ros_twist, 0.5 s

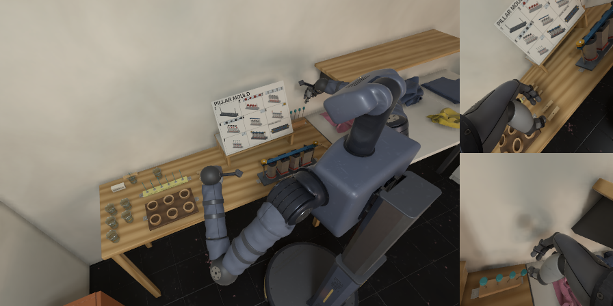R 658 -500 195, 23 7 -97, 68 -73 11, 20, tips 15 30 124, 23 64 126, 6 64 125, -10 40 66, -22 39 60. L 430 268 217, 0 0 -100, -87 50 0, 31, tips 16 -24 124, 24 -70 125, 7 -70 125, -10 -40 66, -22 -39 59. Base. Camera -176 536 1097, 60 -34 -72, -56 -83 -8

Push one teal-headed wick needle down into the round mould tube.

right_twist: {linear: {x: 0.030, y: -0.042, z: -0.052}, angular: {x: 0.02, y: -0.03, z: -0.06}}
right_gripper: {position: 0.019}
right_thumb: {thumb_x: 0.000, thumb_y: 0.000, thumb_z: 0.000}
right_index: {index_x: 0.000, index_y: 0.000, index_z: 0.000}
right_middle: {middle_x: 0.000, middle_y: 0.000, middle_z: 0.000}
right_ring: {ring_x: 0.000, ring_y: 0.000, ring_z: 0.000}
right_little: {little_x: 0.000, little_y: 0.000, little_z: 0.000}
left_twist: {linear: {x: 0.000, y: 0.000, z: 0.000}, angular: {x: 0.00, y: 0.00, z: 0.00}}
left_gripper: {position: 0.031}
left_thumb: {thumb_x: 0.000, thumb_y: 0.000, thumb_z: 0.000}
left_index: {index_x: 0.000, index_y: 0.000, index_z: 0.000}
left_middle: {middle_x: 0.000, middle_y: 0.000, middle_z: 0.000}
left_ring: {ring_x: 0.000, ring_y: 0.000, ring_z: 0.000}
left_little: {little_x: 0.000, little_y: 0.000, little_z: 0.000}
cmd_vel: {linear: {x: 0.000, y: 0.000}, angular: {z: 0.000}}
